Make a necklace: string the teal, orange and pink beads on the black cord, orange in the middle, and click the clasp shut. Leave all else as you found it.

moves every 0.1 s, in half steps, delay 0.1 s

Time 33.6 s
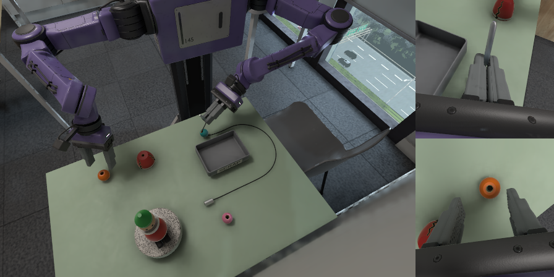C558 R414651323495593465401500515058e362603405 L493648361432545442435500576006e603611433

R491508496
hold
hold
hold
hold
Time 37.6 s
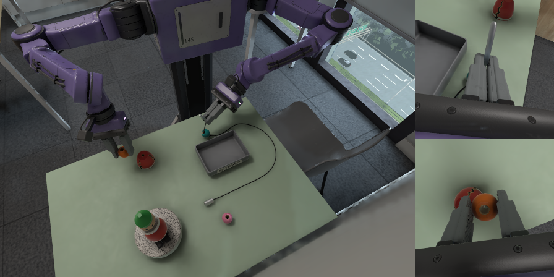C558 R435645331518593470402514486034e363603404 L493648361432545442435500576006e603611433

R594466557507456477500
R594464559507456477500
R594464559507456477500
R594464559507456477500
R594462559507458477500
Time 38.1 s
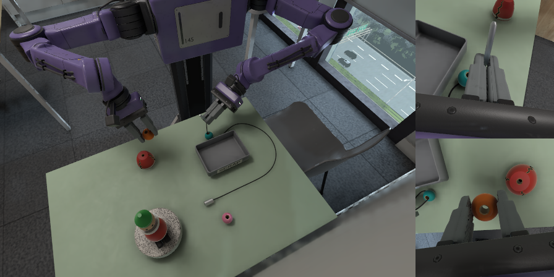C558 R454638343539590482414530459034e364601401 L493648361432545442435500576006e603611433

R595462560506458478500
R598464564506458478500e523488458
R598470564505462480500e529490454
R591480560503472484500
R577492551503482488500
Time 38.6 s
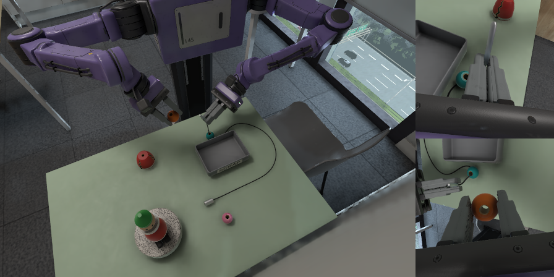C558 R473631354554584499433542438034e368598393 L493648361432545442435500576006e603611433

R561500539
R542504527
R525502517
R512502508
hold
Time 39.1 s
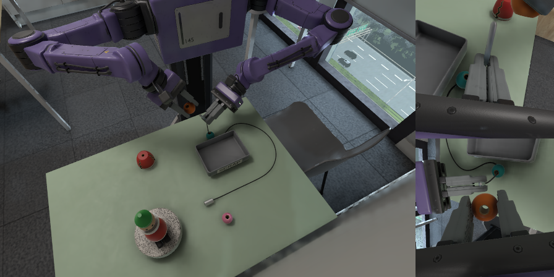C558 R483631361557582503439545435034e373597387 L493648361432545442435500576006e603611433

hold
hold
hold
hold
hold
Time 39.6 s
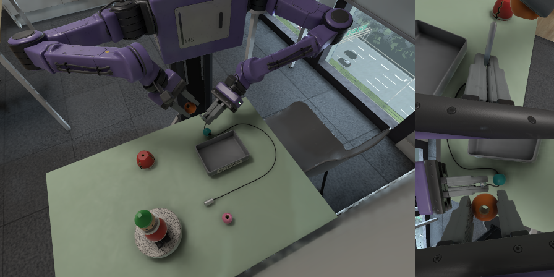C558 R484631361558582503439545435034e373597387 L493648361432545442435500576006e603611433

hold
hold
hold
hold
hold
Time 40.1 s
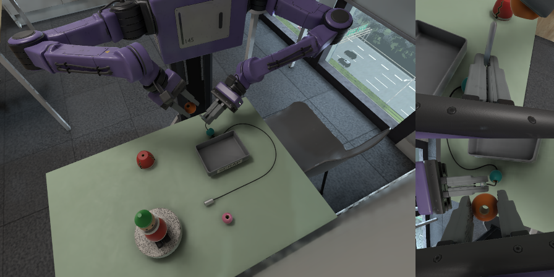C558 R484631361557582503439545435034e373597387 L493648361432545442435500576006e603611433

hold
hold
hold
hold
hold
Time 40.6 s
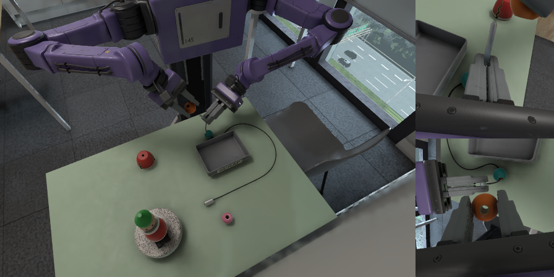C558 R484631361557582503439545435034e373597387 L493648361432545442435500576006e603611433

hold
hold
R512500493
R524500483
R531500477
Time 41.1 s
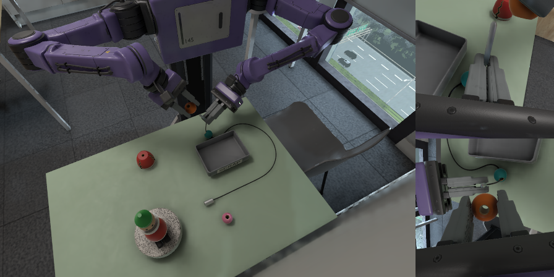C558 R484631361558582503439545435034e373597386 L493648361432545442435500576006e603611433

R532502476
R523504485
R515506492
R507510499
R505512503
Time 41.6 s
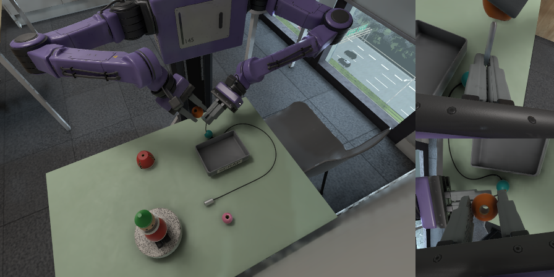C558 R489632357557582503439545435034e378595381 L493648361432545442435500576006e603611433

R506518505
R510522507
R511528510
R513530511
R514532513
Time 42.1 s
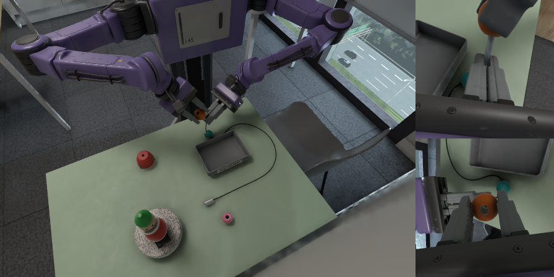C558 R491636358557582503438545436034e379596380 L493648361432545442435500576006e603611433

R512532512
R509524509
hold
hold
hold
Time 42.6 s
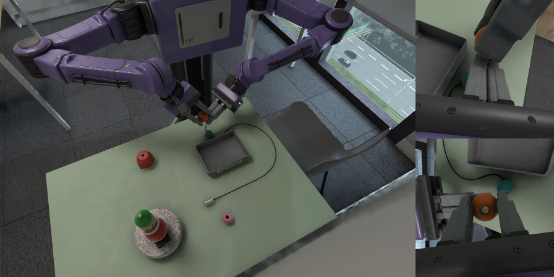C558 R493641360557582503439545436034e380597379 L493648361432545442435500576006e603611433

hold
R499492497500500500510
R496484494
R493472488
R490464484
R491470487
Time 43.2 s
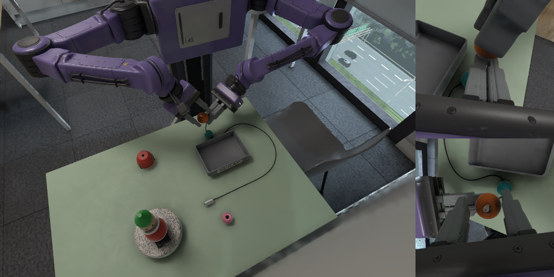C558 R492638359557582503438545436044e380597379 L493648361432545442435500576006e603611433

hold
hold
hold
hold
R500500500500500500460
R502500501500500500460
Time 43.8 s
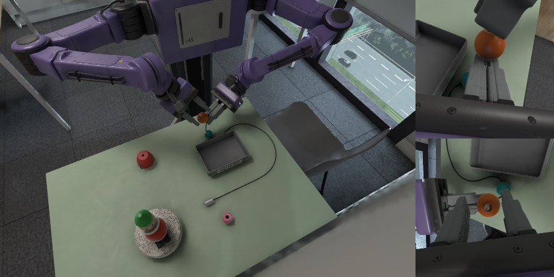C558 R491635357557582503439545436044e379596380 L493648361432545442435500576006e603611433

R502500501500500500473
hold
hold
R500500500
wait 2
L500498500500500500540
L500498500500500500540
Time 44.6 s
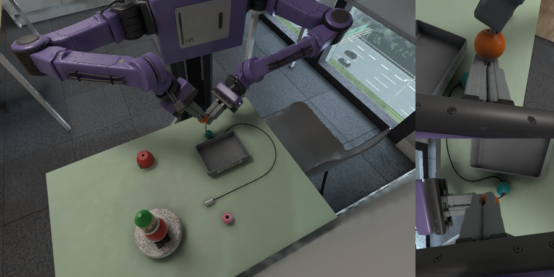C558 R491635357557582503439545435005e379596380 L493648361432545442435500576006e603611433

L500498500500500500540
L500500500500500500515
hold
hold
hold
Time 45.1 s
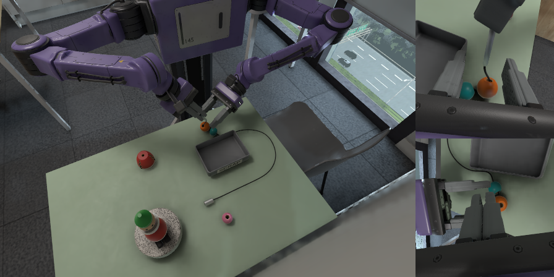C558 R491635357557582503439545436005e379596380 L493648361432545442435500576050e603610433

hold
hold
L500500500500500500460
L500500500500500500460
L500500500500500500460
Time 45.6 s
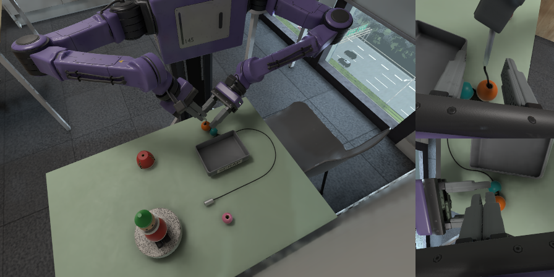C558 R491635357557582503439545436005e379596380 L493648361432545442435500576033e603610433

L500500500500500500482
hold
hold
hold
hold
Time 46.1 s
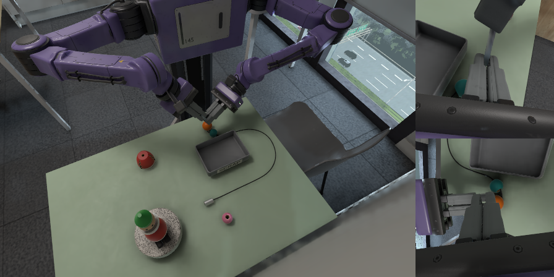C558 R491635357557582503439545436005e379596380 L493648361432545442435500576006e603610433

hold
hold
R500500500500500500540
R500500500500500500540
R500500500500500500540
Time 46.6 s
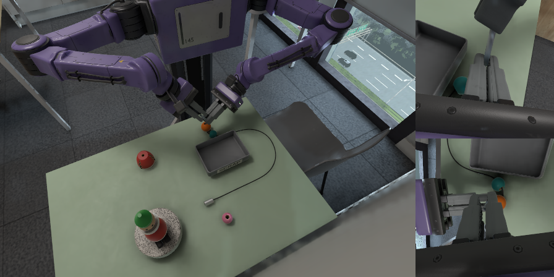C558 R491635357557582503439545436026e379596380 L493648361432545442435500576006e603610433

R500500500500500500511
hold
R500496500
R498492499
R493478488497500501500
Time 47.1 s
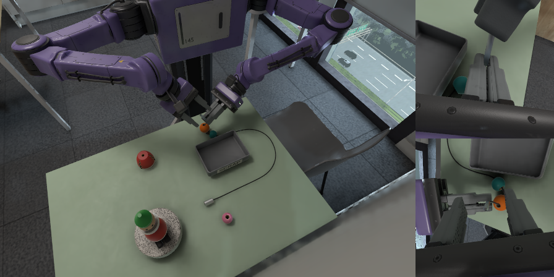C558 R491635357557582503439545436052e379596380 L493648361432545442435500576006e603610433

R488464474496502503500
R498472441490508506500
R514494407484514514500
R529518378478520518500e564486451
R539532366474522521500
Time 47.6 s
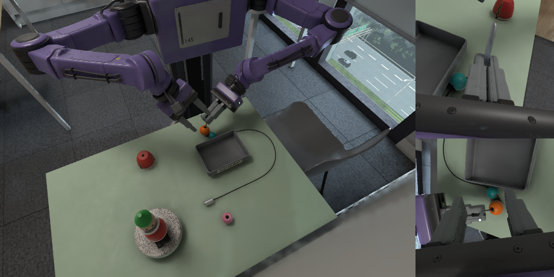C558 R491631347554584496434539436052e382593378 L493648361432545442435500576006e603611433

R541540362473524523500
R541540362471524523500
R541540362471524523500
R541540362471524523500
R542544365472524520500
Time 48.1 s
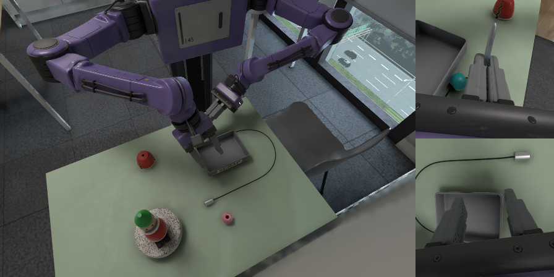C558 R499639320537589473420516443052e399590367 L493648361432545442435500576006e603610433

R540548368476520517500
R535552388480514513500
R529554409487510509500
R524548434
R517540452
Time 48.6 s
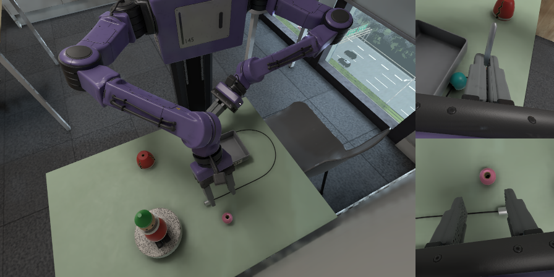C558 R506649296524588459413501451052e419591361 L493648361432545442435500576006e603610433

R510526470
hold
R503506495
hold
hold
